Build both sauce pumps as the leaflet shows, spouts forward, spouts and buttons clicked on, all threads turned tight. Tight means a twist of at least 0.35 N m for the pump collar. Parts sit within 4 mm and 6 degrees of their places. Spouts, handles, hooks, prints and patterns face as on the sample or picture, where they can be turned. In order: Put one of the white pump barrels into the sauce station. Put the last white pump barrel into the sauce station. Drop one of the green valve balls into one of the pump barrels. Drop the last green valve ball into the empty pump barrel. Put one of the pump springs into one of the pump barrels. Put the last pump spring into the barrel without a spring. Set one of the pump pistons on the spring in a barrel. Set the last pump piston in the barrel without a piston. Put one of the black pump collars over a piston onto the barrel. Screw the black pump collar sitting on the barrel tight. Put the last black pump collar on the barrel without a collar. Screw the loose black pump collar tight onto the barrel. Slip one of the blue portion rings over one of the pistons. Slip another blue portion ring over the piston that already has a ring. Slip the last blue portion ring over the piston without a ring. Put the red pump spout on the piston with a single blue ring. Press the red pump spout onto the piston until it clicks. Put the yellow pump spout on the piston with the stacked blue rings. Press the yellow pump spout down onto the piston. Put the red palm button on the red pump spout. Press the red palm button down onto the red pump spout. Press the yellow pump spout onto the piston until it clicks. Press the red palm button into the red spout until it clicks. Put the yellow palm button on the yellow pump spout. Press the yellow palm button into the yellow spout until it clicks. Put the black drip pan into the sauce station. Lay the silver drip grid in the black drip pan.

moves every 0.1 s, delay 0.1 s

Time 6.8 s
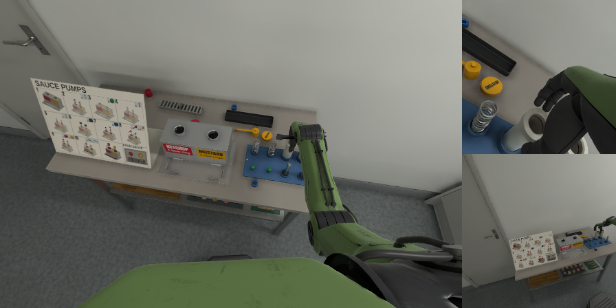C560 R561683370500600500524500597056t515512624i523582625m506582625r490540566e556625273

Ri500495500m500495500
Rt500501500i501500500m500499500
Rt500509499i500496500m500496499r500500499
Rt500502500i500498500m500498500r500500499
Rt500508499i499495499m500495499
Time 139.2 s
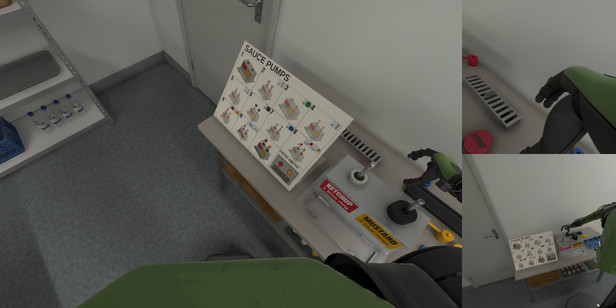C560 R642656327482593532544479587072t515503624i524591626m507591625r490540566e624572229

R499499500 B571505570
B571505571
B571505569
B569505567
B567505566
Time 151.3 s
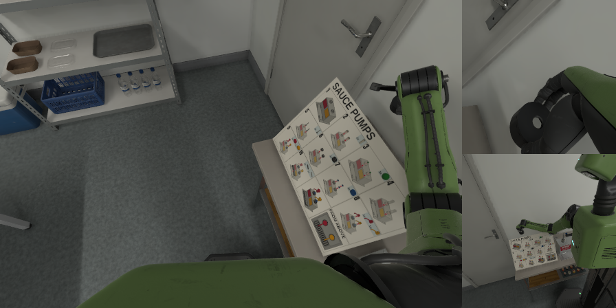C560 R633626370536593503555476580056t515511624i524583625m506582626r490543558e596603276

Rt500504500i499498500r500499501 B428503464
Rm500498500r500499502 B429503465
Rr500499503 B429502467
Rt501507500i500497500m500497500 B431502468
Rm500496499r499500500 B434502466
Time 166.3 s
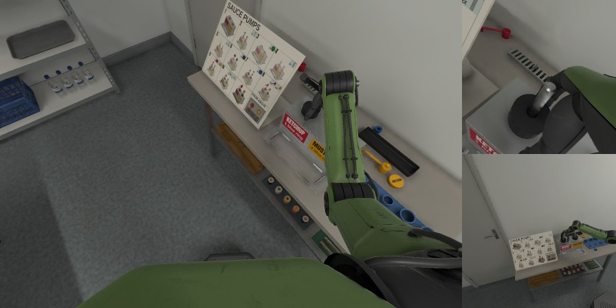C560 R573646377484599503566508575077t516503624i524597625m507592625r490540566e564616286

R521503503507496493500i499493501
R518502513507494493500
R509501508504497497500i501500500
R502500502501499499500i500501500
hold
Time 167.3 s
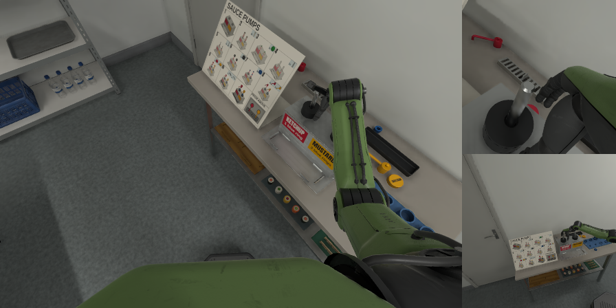C560 R580647382491599511562497578074t515502624i523591626m507591625r490540566e569616284

R475501511500500506500
R478500517500500506500
R482498512497500504500t503504501
R483495496492499503500t503504501
R494496481492501501500t501502500
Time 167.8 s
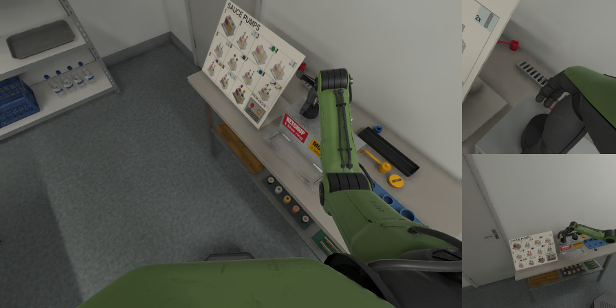C560 R569647388482598507561506579074t515502624i523591626m507591625r490540566e562613291

R511499476496503498500
R519502472499505497500t499499500
R516503468500508499500
R516503480503504497500i500495500
R521503503508496493500i500493501
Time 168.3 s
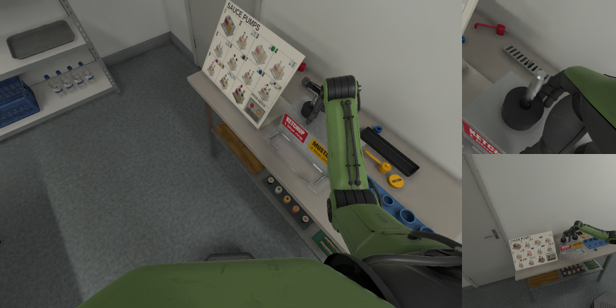C560 R575648374486599505567506574075t515502625i524593625m507591625r490540566e567618281

R518501520508493493500i500498500
R509501525503495497500
R495500522500498501500i500501500
R481500513500499504500
R475500511500499505500
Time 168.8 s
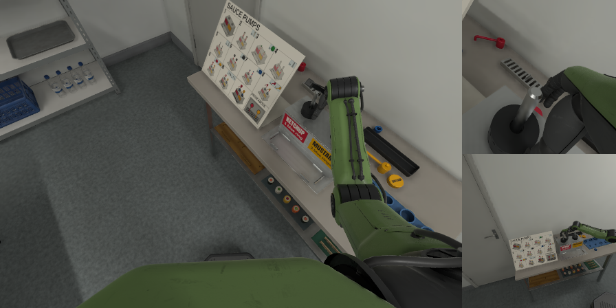C560 R578648383489599510562499579075t511501624i524591625m507591625r490540566e567616285

R477500517501500506500t507501500
R481498512497500505500t506503500
R483495496492500503500t505505501
R494496482492501501500t501502500
R511499476496503498500t499500500
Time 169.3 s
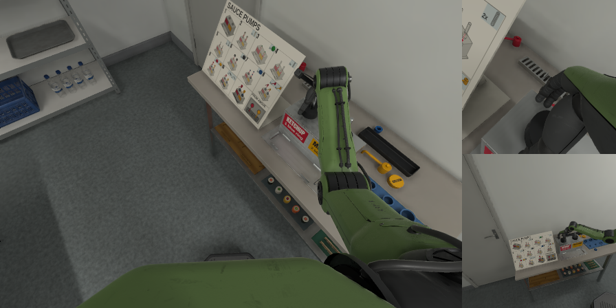C560 R567647385481598504561509579073t517503624i524591626m507591625r490540566e561613291

R519501472499506497500
R516502468500508499500
R517503479503504497500
R521502502508496493500i498492501
R511501518505486490500i499497500
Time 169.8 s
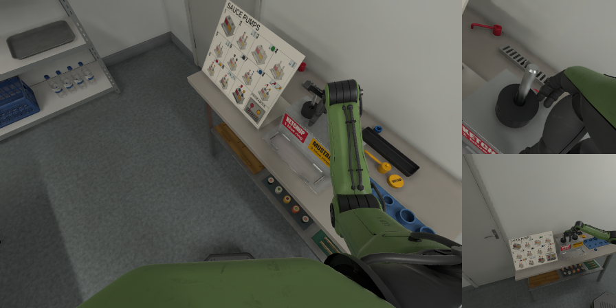C560 R578648376488599509566501576073t516503624i524591626m507591625r490540566e569618281

R492501522498477488500
R479500520495475489500i501501500
R478499513495479491500
R485499506496483492500
R493500502497485491500
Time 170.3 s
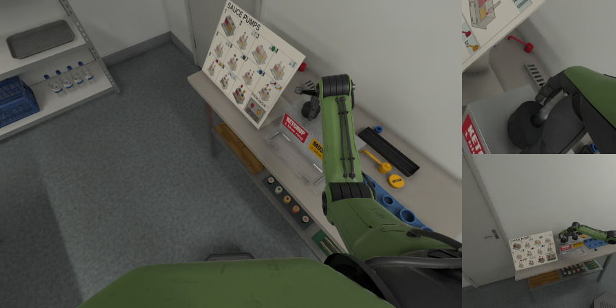C560 R572648383506600501531497595074t515503624i524591626m507591625r490540566e562616288

R497501500498489493500
R498500500499495497500
R499500500
hold
Rt500502500m500499500
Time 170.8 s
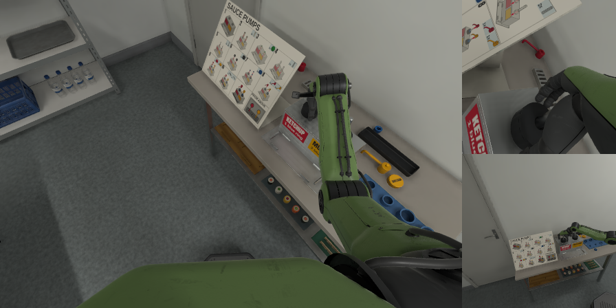C560 R571648383512599500521498598074t515503624i524591626m507591625r490540566e561616288

Rt500506500i500496500m500495500
hold
Rt499505500i500496500m500495500
Rt499505500i500496500m500495500
Rt500505500i500495500m500495500
Rt500499500m500495500
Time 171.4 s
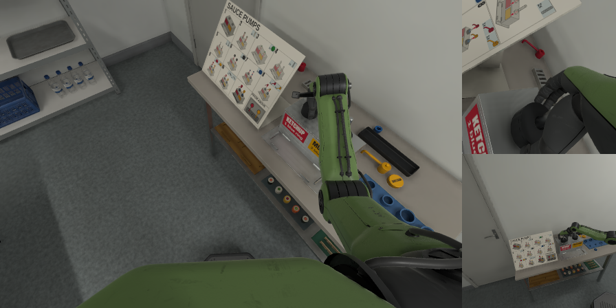C560 R571648383512599500521498598060t515509624i524585626m506584625r490540566e561616288

Rt500499500i500495500m500498500
Ri500495500m500500499
Ri500495500
Rt500511500i499496500m500495499
Rt502529496i498488499m500486498r500500498
Rt503544489i498479496m499479495r500500497
Rt503545487i498477495m499478494r500500497
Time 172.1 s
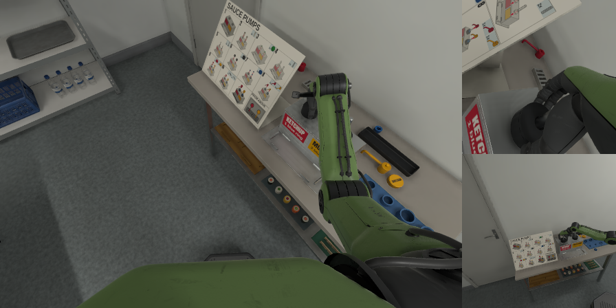C560 R571648383512599500521498598054t515511624i524580626m506581625r490540565e561616288

Rt503546485i498475494m499476493r500500497
Rr500500497
hold
Rr500501497
hold
R500499500500502501500
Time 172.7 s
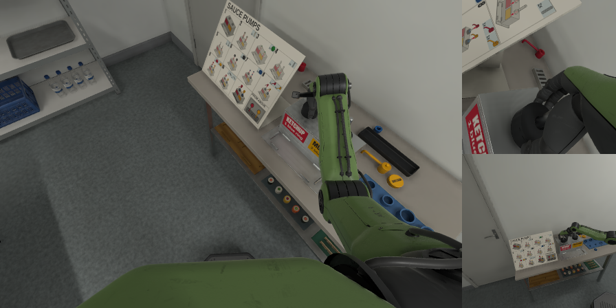C560 R571648383512599500521498598053t516512624i524580625m506580625r490541559e561616288

R500499500501504503500r500501498
R501499499502507505500
R501499499502510506500
R502499499501512508500r500501499
R503499499501513508500
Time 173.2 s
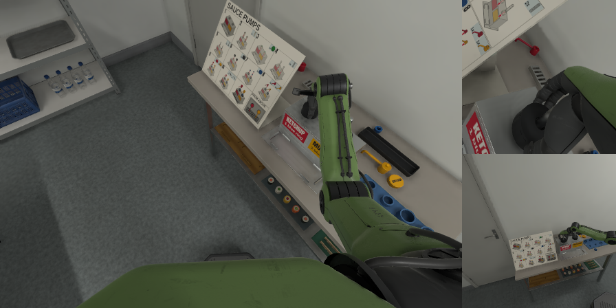C560 R571648383502600501535498594053t511512624i525579625m506581625r490542557e562616288

R503499499500514509500t509546486
R503499498500515509500
R503500498499515509500t513546486m499475493
R503500498498514508500
R503500498498512507500t516546485
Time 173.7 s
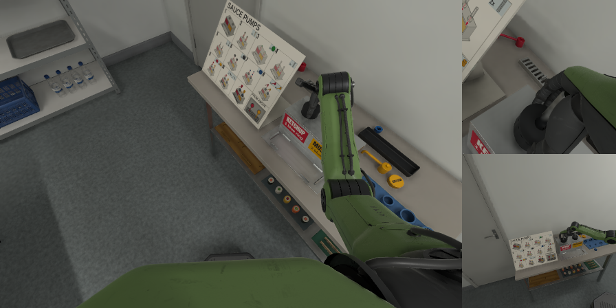C560 R571648384489599504554503584052t507512624i526578625m508581624r490543556e563615288

R503500498498510505500t518547485i495478495
R502499498497507504500
Rt520547485
Rt521547484
R502500497
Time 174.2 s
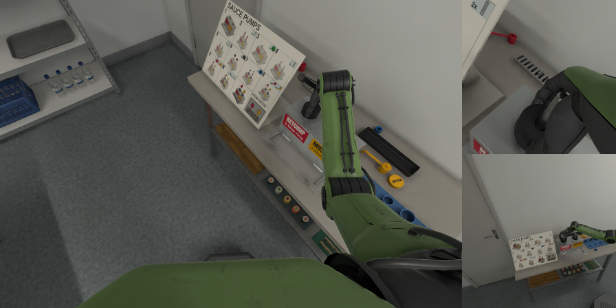C560 R571648384484599504561506579052t509512624i526577625m509581624r490543556e563614289

Rt518547485m497476494
Rt510523497i497490498m498488498
Rt499500500i500500499m500499500
Rt500498500i500501500m500501500
Rt500497499i500502500m500502500
Rt500497499i500503500m500503500
Rt502491500i499508500m499508501r500499503
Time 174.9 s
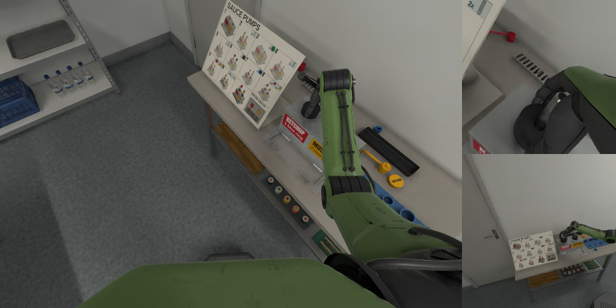C560 R571648384483599504563508578058t509509624i527580625m509584624r490543556e563614290

Rt504493500i498511500m498512501r500498506
Rt504497501i497509500m498507501r500497507
Rt503501500i498502500m498500500r500499505
Rt502502501i499498500m499495500r500500504
Rt502502500m499495500
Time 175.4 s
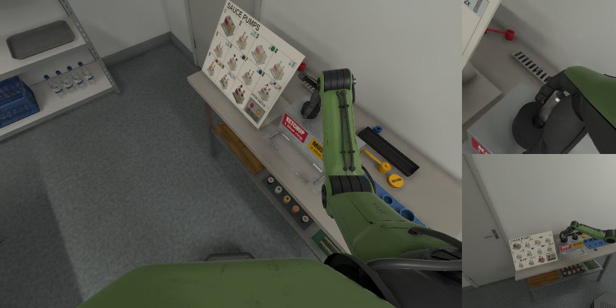C560 R572648383483598503563509577074t514503624i524591625m507593625r490540564e563614290

Rr500500502
hold
hold
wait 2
R500494500
R501485499500501500500
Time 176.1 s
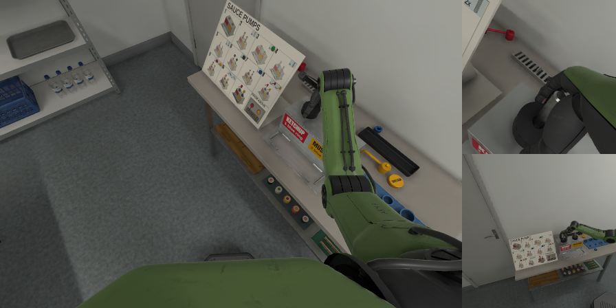C560 R572648383483599503563509577069t515505624i524589625m506589625r490540566e563614290

R508484497500505500500
R518490493499511501500
R526498490498514502500
R531504488498516502500
R532507487498517502500
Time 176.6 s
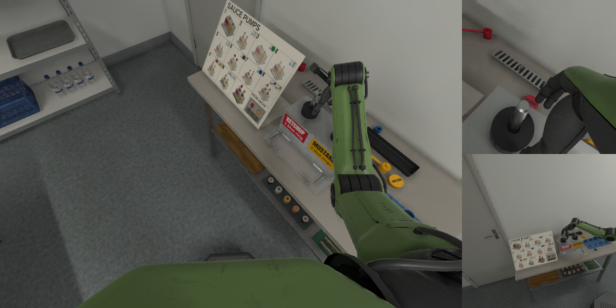C560 R582644379481598504577512562069t515505624i524589625m506589625r490540566e569612289

R532508487499517501500
R532508487499517501500
R532508488500517501500
R532506489500517501500
R532506488501517500500
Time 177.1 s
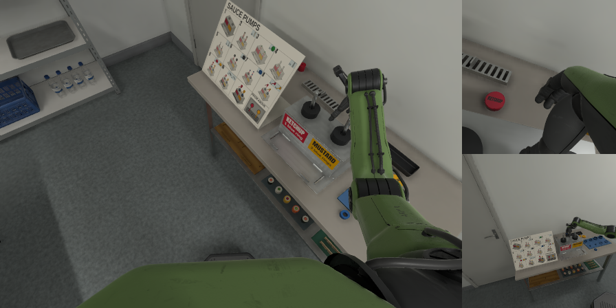C560 R597648374481598509592514537069t515505624i524589625m506589625r490540566e576611287

R530504489502517500500
R529504488501517500500
R528505487501517500500
R527506485501517500500
R524507483500516500500
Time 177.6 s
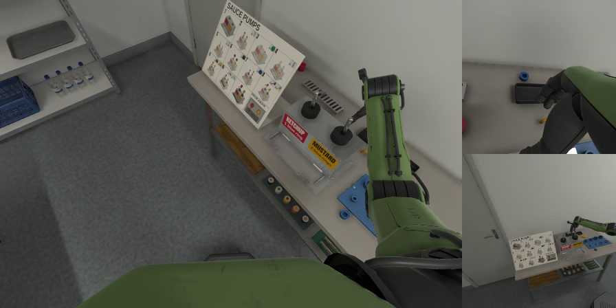C560 R613650368485597517599515506069t515505624i524589625m506589625r490540566e582609285

R520507482500515500500
R515506483499512500500
R510504487499508500500
R505502492499505500500
R502501496
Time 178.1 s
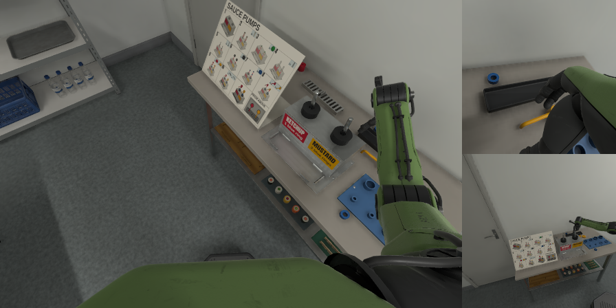C560 R622654360489598519598514484069t515505624i524589625m506589625r490540566e586608282

hold
hold
hold
B503500500
B512500500
B525500499
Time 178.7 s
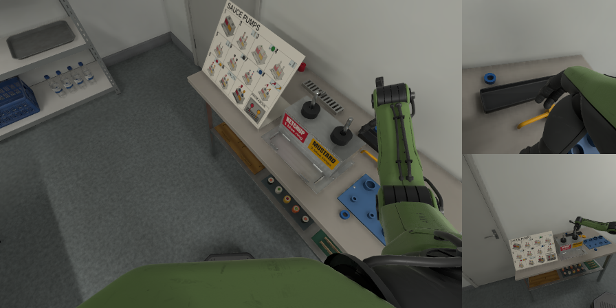C560 R623654360489598519597514483069t515505624i524589625m506589625r490540566e587608283

B537500499
B546500499
B553500499
B560500498
B563500498
